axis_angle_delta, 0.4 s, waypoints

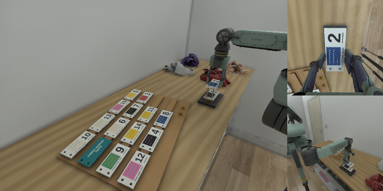R 541 -343 120, 0 -1 -100, -100 -8 0, 55. Base. Camera 296 501 479, 59 -64 -49, -73 -68 0

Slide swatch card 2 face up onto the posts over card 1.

position: 0.0 0.0 -4.9; rotation: 0.46 -0.03 0.89 0.3; gripper: 4.6
base: 0.0 0.0 0.0
